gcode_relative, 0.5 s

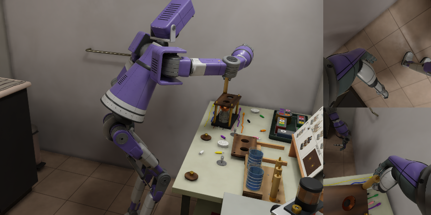R 576 32 1011, 0 -1 -100, -18 98 -1, 16, tips 14 30 124, 24 64 125, 6 57 124, -10 41 58. L 17 365 485, -53 -61 -59, -30 -52 80, 96, tips 15 12 123, 21 -106 124, 4 -106 125, -13 -107 122. Base. Camera -553 -1482 1512, 38 85 -37, 92 -39 5

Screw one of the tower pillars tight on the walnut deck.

T1 G91 G1 X-0.5 Y0.4 Z0.0 A0.0 B0.0 C-51.8 S1.1
T1 M100 (thumb) 1.1 3.1 -0.9
T1 M100 (index) -0.3 -1.5 -0.1
T1 M100 (middle) 0.2 -1.1 0.6
T1 M100 (ring) 0.0 0.9 -1.0
